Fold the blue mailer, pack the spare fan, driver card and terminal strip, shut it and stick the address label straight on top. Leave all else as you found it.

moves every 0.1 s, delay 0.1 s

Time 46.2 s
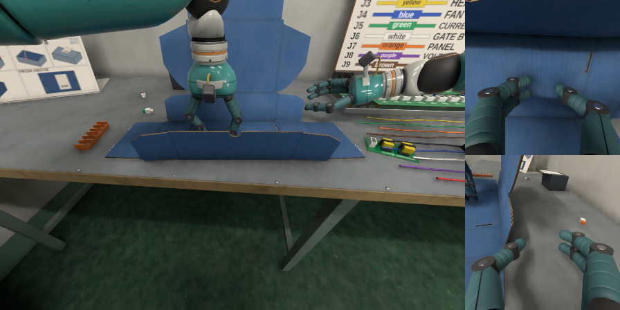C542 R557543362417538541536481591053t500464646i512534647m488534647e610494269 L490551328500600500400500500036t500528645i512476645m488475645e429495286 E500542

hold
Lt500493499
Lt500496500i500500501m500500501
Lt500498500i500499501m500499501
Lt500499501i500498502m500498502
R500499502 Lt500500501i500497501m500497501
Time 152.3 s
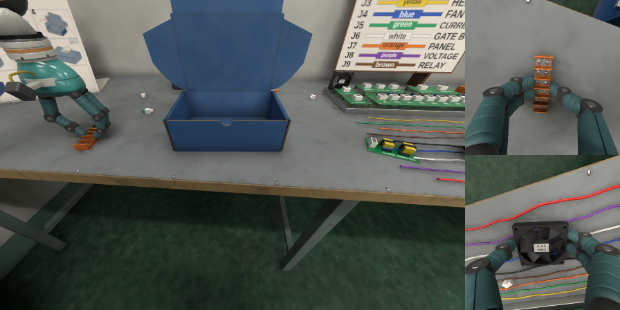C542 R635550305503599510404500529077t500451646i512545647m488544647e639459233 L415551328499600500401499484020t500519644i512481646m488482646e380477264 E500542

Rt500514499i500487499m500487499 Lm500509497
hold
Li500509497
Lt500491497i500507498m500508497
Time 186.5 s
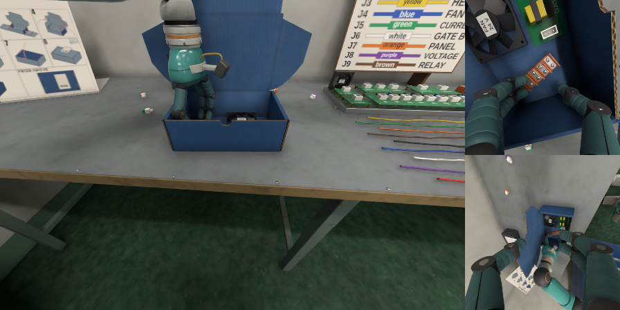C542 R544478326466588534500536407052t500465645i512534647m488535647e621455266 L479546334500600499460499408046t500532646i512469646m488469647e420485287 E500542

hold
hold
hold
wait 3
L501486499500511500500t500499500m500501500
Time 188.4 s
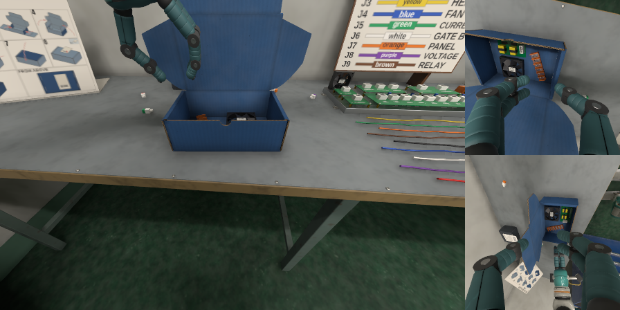C542 R532475332466589529500531405046t500469645i512531647m488532646e609453277 L474517326516595526401517498039t500528646i512472647m488472646e397471280 E500542

R464494519497500500500t500503500i500496500m500496500 L483484501511529499500
R467497520t500503500i500497500m500497500 L481485507510530499500i500501500m500501500
R471500518t500509498i500493499m500493499 L478486511509530499500
R482500511t500501500i500499500m500499500 L477485512509530500500
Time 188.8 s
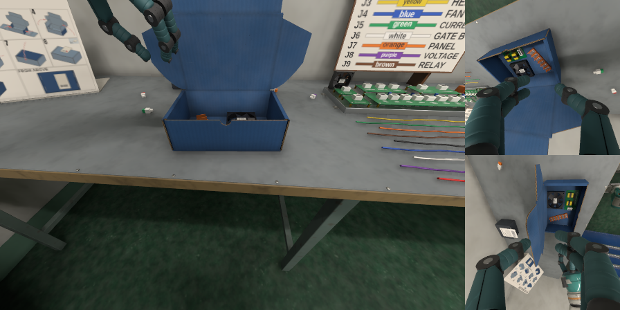C542 R516472340466591524500525403037t500473645i512527646m488527646e591451287 L467509327531590531411516543039t500528645i512473646m488472646e385468271 E500542

Rt500497501 L477484512510531500500
R501500500m500502501 L478484512510531500500
Rt500497501 L478485513510531500500
L477486513510531500500t500496499i500503499m500503499
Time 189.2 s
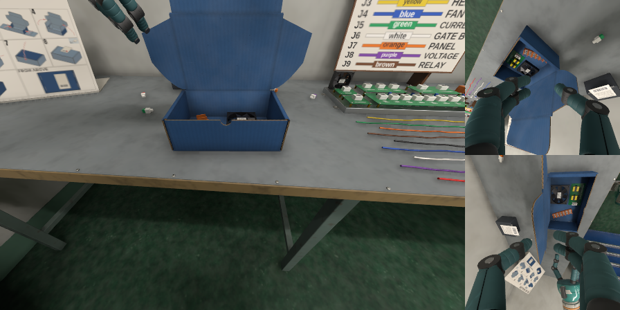C542 R511472343466591524500526403035t500474645i512525646m488526646e587450289 L457502332545585527439507579038t500528645i512473646m488473646e379466265 E500542

L477486514510530500500t500500501i500500501m500500501
L481486515510530500500t500497500i500502500m500502500
L487487517510529500500t500501500i500499500m500499500
L497490523507520500500
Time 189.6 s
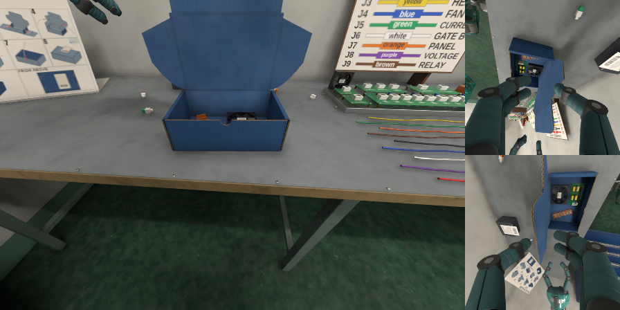C542 R511472343466591524500526403036t500473646i512526646m488526647e587450289 L448496338555582516480494598036t500527646i512474647m488474647e380467265 E500542

L506494527504510501500t500501500i500499500
L507498519501504501500
hold
hold
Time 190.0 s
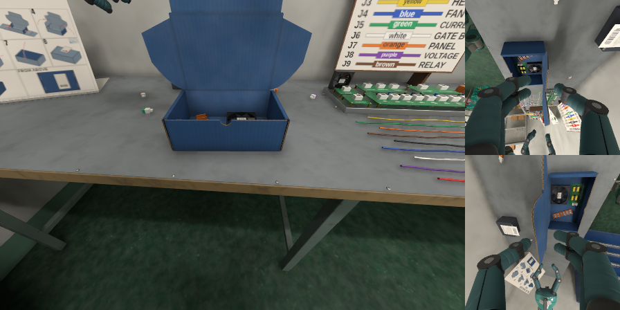C542 R511472343466591524500526403036t500473646i512526646m488526647e587450289 L449493347558581510500488599037t500527645i512474646m488474646e388467274 E500542

hold
hold
hold
hold
hold
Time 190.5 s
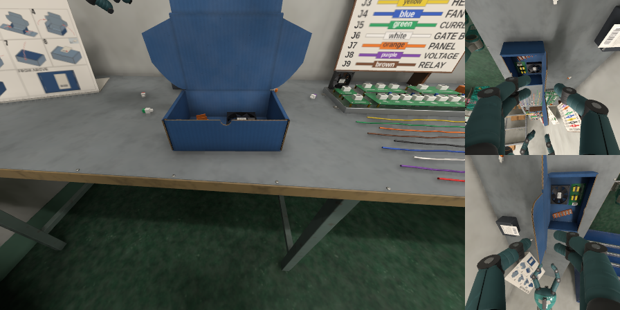C542 R511472343465591524500526403036t500473646i512526646m488526647e587450289 L449493347557581510500487599037t500527645i512474646m488474646e389467274 E500542

R497508503t500503499i500499500m500498499
R494516505500501499500t500506498i500496499m500495499
R492521506t500502500i500499500m500499500
R492519506500500500500t500505499i500496499m500496499
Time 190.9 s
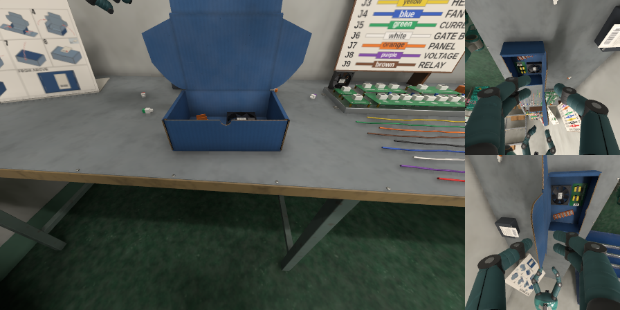C542 R509477344466591524500526403030t500476645i512524646m488524646e586452290 L449493347557581510500487599037t500527645i512474646m488474646e389467274 E500542

R493519506t500501501i500498501m500498501
R493518505t500502500i500498500m500498500
R495511503t500508498i500494499m500493499
R498503501t500501500i500499500m500499500
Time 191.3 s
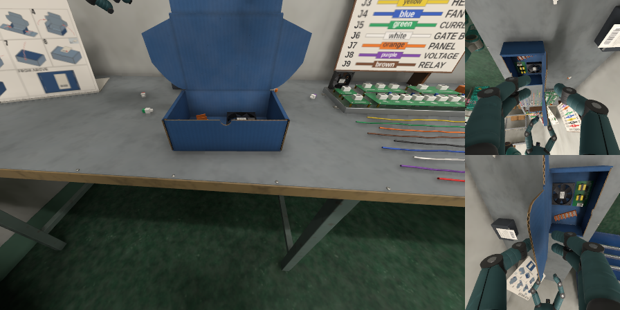C542 R506485347466591524500526403026t500478645i512522646m488522646e583456291 L449493347557581510500487599037t500527645i512474646m488474646e389467274 E500542

R500500500500500500500t500506499i500495499m500495499
Rt500500502i500499501m500499501
Rt500500501i500499500m500499500
Rt500506498i500495499m500495499
Rt500501500i500499500m500499500
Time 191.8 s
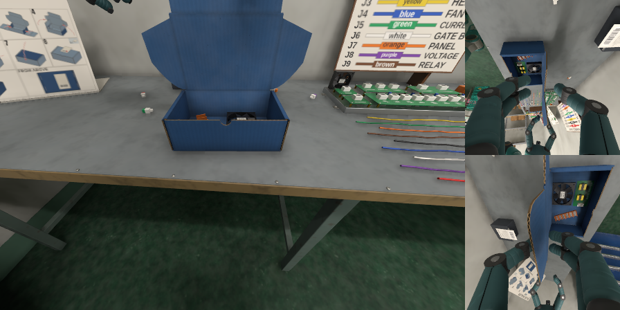C542 R506485347466591524500526403018t500483645i512518646m488518646e583457291 L449493347557581510500487599037t500527645i512474646m488474646e389467274 E500542

Rt500505498i500497499m500496499
Rt500497501i500502501m500502501
Rt500504499i500497499m500497499
Rt500499502i500499501m500499501
Rt500502500i500498500m500498500
Rt500507497i500494498m500494498
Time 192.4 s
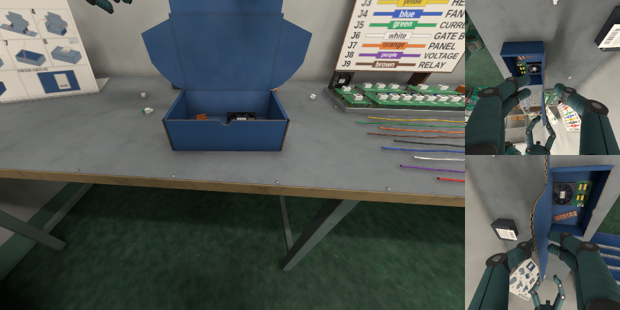C542 R506485347466591524500526403011t500486645i512515646m488514646e583457291 L449493347557581510500487599037t500527645i512474646m488474646e389467274 E500542

Rt500502501i500497501m500497501
Ri500497501m500498501
Rt500499501i500501501m500501501
Rt500508497i500494498m500494498
Rt500504500i500496500m500496500
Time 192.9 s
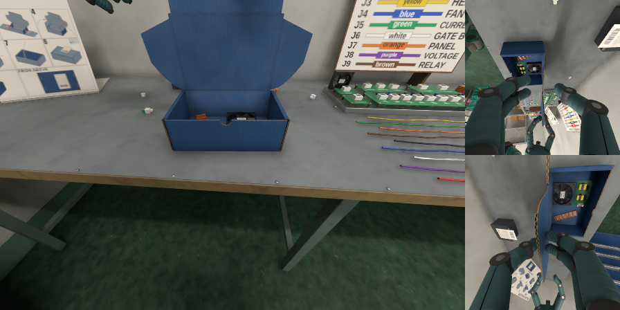C542 R506485347466591524500526403006t500488645i512512646m488511647e583457291 L449493347557581510500487599037t500527645i512474646m488474646e389467274 E500542

hold
Rt500499500i500499500m500501500
R500500500t500506496i500496497m500496497
Rt500513493i500491496m500492496
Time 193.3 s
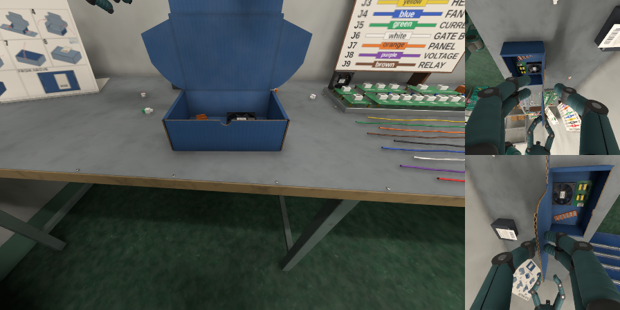C542 R506485347466591524500526403002t500490645i512510647m488509646e583457291 L449493347557581510500487599037t500527645i512474646m488474646e389467274 E500542

Rt500514493i500490496m500491496
Ri500490496
Rm500491497
hold
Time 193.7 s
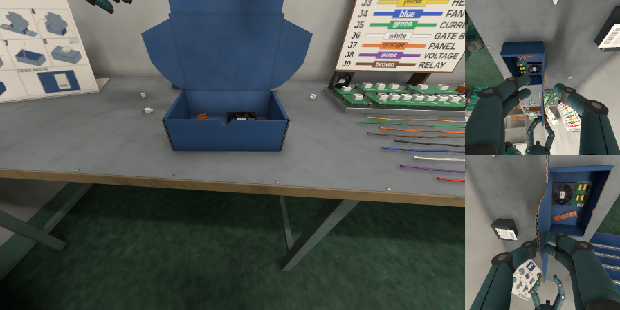C542 R506485347466591524500525403000t500493644i512509646m488508646e583457291 L449493347557581510500487599037t500527645i512474646m488474646e389467274 E500542

Ri500489496
Rt500513494m500491496
R500500499502500500500
R500501494511500500500
R500503489520500499500e526503490
R501504485524500499500
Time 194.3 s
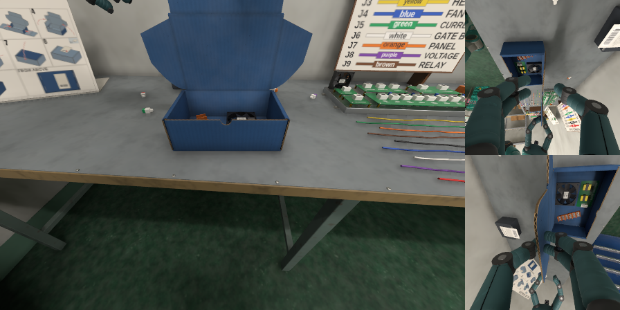C542 R506485346466588534500536407000t500492644i512509646m488507645e586457290 L449493347557581510500487599037t500527645i512474646m488474646e389467274 E500542

R501506485525500500500
R500508486525500500500
R500510487525500500500t500514492i500489495m500493497
R500513489525500500500
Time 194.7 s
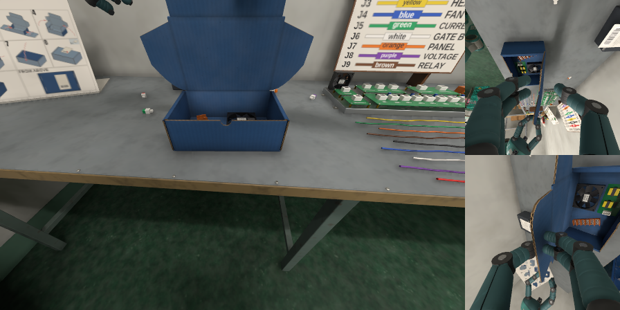C542 R506487340467570564500568426000t500491645i512509646m488506645e596461286 L449494347557581510500487599037t500527645i512474646m488474646e389467274 E500542

R500515490525500499500
R500517492525500499500i500490496m500495498
R500519494525500499500
R500521495526500499500
